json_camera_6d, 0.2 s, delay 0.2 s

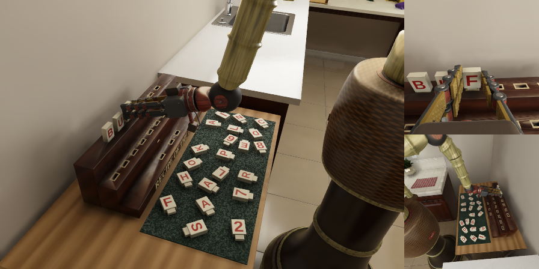R -197 -79 861, -92 6 39, 29 -56 78, 33. Camera 645, 5 -80 -60
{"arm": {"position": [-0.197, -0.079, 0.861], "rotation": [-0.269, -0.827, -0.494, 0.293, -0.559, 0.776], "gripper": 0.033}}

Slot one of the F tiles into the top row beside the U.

{"arm": {"position": [-0.198, -0.072, 0.866], "rotation": [-0.271, -0.827, -0.493, 0.293, -0.559, 0.776], "gripper": 0.025}}
